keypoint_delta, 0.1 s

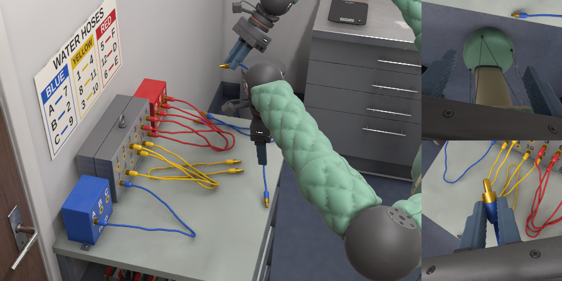R 63 851 1384, -56 77 -30, -46 1 89, 14. L 144 916 1102, 11 99 12, 28 -14 95, 81. Base. Camera 1238, 0 63 78, 100 -1 0

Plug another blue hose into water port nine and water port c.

R501433512477496529496496506 L473532547516497497543493490 B500500500
